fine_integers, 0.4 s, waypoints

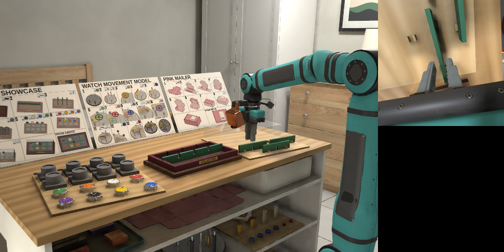R 478 -328 65, 0 1 -100, -84 54 0, 20. Base. Camera 47 1175 485, 42 -88 -23, -90 -43 1
47838,-32818,6503,-15045,27539,60,2045,0,0,0

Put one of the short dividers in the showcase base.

47817,-32831,3387,-15044,27541,56,2045,-5,-2,0
